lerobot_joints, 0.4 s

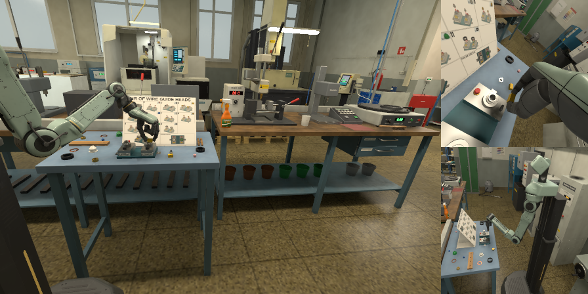R joints 39 7 113 -27 -94 42, 420 -376 962, 1 -1 -100, 3 -100 1, 10, tips 20 36 148, 21 75 150, 8 54 75, -14 51 67. Torso joints 733. Base. Camera -602 -560 1320, 92 -16 -37, -15 -99 5
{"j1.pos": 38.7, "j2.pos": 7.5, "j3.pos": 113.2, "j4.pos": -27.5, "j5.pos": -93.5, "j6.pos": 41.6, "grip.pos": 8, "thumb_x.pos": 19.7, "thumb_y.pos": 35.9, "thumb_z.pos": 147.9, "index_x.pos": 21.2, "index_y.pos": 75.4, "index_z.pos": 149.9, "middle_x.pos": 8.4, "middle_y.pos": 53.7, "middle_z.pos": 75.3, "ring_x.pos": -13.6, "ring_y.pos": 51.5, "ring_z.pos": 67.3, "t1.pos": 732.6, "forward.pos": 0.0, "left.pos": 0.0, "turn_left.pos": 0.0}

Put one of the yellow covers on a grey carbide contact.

{"j1.pos": 36.4, "j2.pos": 5.9, "j3.pos": 111.6, "j4.pos": -28.9, "j5.pos": -93.0, "j6.pos": 45.9, "grip.pos": 0, "thumb_x.pos": 20.5, "thumb_y.pos": 42.9, "thumb_z.pos": 146.2, "index_x.pos": 22.1, "index_y.pos": 68.5, "index_z.pos": 148.0, "middle_x.pos": 8.3, "middle_y.pos": 53.7, "middle_z.pos": 75.2, "ring_x.pos": -13.5, "ring_y.pos": 50.7, "ring_z.pos": 67.9, "t1.pos": 732.6, "forward.pos": 0.0, "left.pos": 0.0, "turn_left.pos": 0.0}
